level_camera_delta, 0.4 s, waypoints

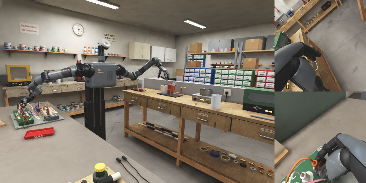R -1119 433 1470, 4 66 -75, -94 27 19, 0, tips 14 35 123, 24 58 125, 6 45 64, -14 43 57. L 298 144 1833, 0 100 0, -68 0 73, 96, tips 17 13 122, 29 -106 123, 6 -107 125, -18 -107 121. Base. Camera 503, 0 17 99, 100 -2 0

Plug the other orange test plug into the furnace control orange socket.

R500503500500500500501t503508498i499492497r500501499 L500500500 B500500500
